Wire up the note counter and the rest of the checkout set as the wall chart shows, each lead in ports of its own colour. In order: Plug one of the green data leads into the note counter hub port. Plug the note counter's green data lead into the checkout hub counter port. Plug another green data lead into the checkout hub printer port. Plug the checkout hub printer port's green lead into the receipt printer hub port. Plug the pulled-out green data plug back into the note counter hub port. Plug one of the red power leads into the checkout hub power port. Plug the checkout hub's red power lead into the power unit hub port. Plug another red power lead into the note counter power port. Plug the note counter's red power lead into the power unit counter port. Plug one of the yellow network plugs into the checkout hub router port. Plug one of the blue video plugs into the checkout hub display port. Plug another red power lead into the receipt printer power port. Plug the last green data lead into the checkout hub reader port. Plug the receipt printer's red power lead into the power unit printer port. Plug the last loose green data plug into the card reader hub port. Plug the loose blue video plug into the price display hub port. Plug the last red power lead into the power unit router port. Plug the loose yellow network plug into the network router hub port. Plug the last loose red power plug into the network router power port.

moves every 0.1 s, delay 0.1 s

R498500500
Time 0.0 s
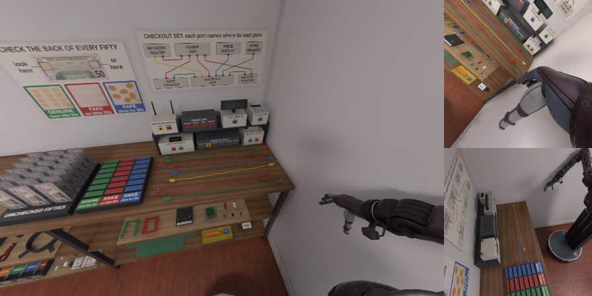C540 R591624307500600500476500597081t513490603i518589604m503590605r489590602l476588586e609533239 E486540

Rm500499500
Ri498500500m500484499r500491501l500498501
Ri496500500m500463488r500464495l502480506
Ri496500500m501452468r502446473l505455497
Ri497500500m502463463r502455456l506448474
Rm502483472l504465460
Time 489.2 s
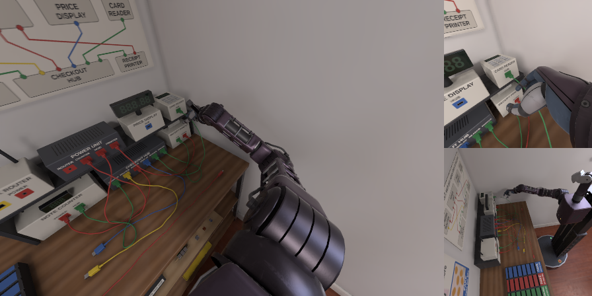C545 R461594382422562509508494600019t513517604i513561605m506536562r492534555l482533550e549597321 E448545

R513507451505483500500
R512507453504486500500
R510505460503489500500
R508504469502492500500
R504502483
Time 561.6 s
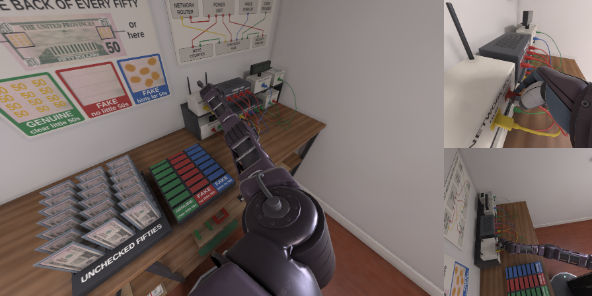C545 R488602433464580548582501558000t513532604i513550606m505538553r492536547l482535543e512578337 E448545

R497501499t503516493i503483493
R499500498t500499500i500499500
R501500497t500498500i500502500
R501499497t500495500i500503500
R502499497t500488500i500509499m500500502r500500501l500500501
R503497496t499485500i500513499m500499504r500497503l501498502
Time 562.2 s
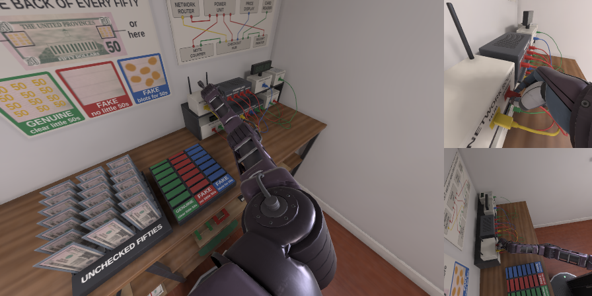C545 R489602432464580548581502558004t514529604i513554606m505538553r492536547l482535543e516580336 E448545

R506489492t499488500i500510499r500498505l500498504
R510482487500499500500t499494500i500503500m500499506r500499503l500499503
R514480483503494500500m500500505r500500502l500500502
R516482481506489500500m500500505r500500502l500501503e548506493
R517486479507485501500i500499500
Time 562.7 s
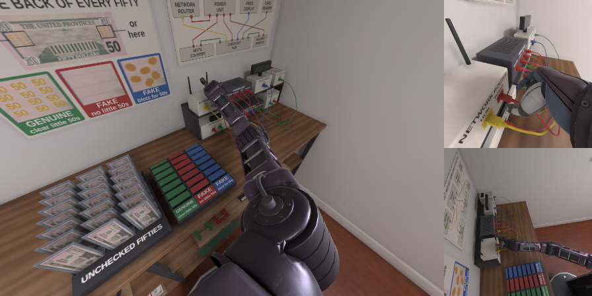C545 R494596427462578549578500562021t513516605i513563605m505536560r492534551l482533547e530582334 E448545

R517488478508483501500
R517490478509482500500r500500502l500500501
R516492477509482500500
R515494476508482501500r500500502e545497477
R515495475508482501500e534513473
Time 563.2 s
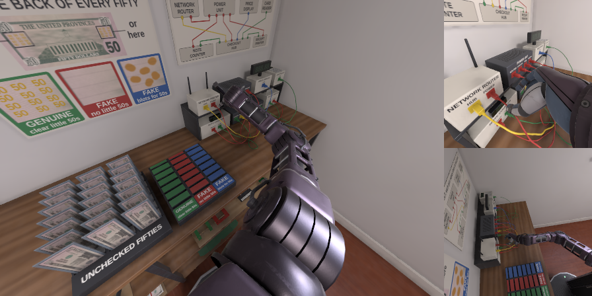C545 R502591416447571546556489582021t513516605i513563605m505536562r492534554l482534549e557580325 E448545

R519497475509482501500l501499501
R521498476509483500500
R522499476509483500500
R522500476508483500500
R523502476506483500500
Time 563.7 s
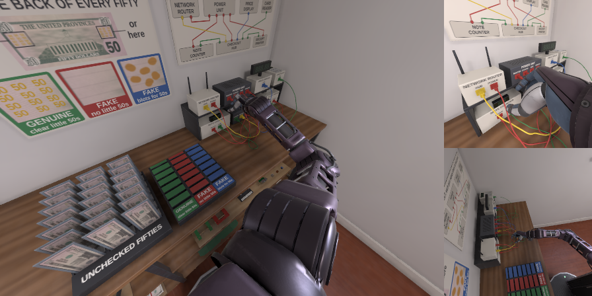C545 R512590403433564537528476593021t513516605i513563605m505536562r492534555l482533550e571589309 E448545

R523503477503484499500
R525505478498484497500
R526508479493484495500
R525511479491484494500
R523515479491483493500
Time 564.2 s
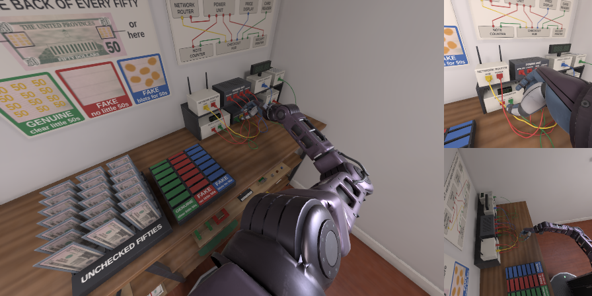C545 R525592391428568516500477597021t513516605i513563605m505536562r492534555l482533550e580585300 E448545

R522518477491483493500
R520522475491484494500
R517524474491484494500e503498496
R513523475492486494500e503497497
R508519479494489495500e502498498
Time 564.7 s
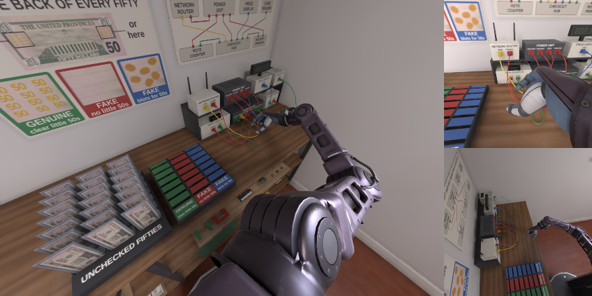C545 R536603378436575485470493595021t513516605i513563605m505536562r492534555l482533550e581585297 E448545

R505515485496492497500
R502508491497495498500
hold
hold
R499500500
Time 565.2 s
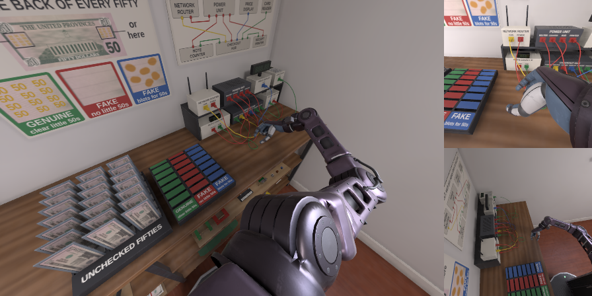C545 R539609372441576475461500592021t513516605i513563605m505536562r492534555l482533550e582585296 E448545

hold
hold
hold
hold
hold
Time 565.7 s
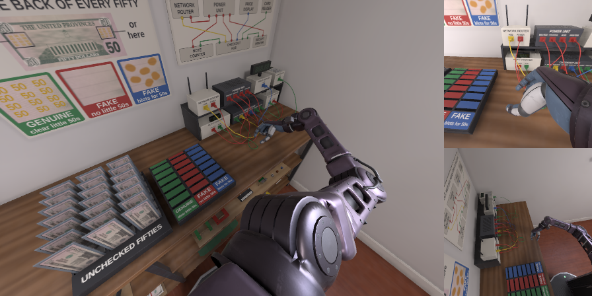C545 R539609372441576475461500592021t513516605i513563605m505536562r492534555l482533550e582585296 E448545

hold
hold
hold
hold
hold
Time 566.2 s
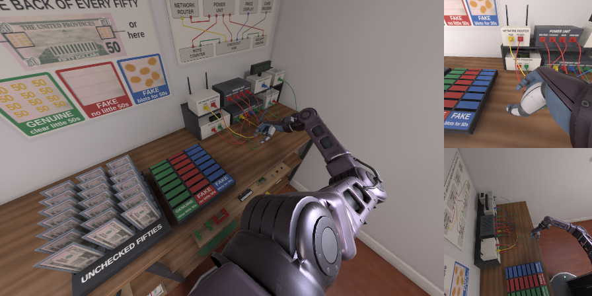C545 R539609372441576475461500592021t513516605i513563605m505536562r492534555l482533550e582585296 E448545

done
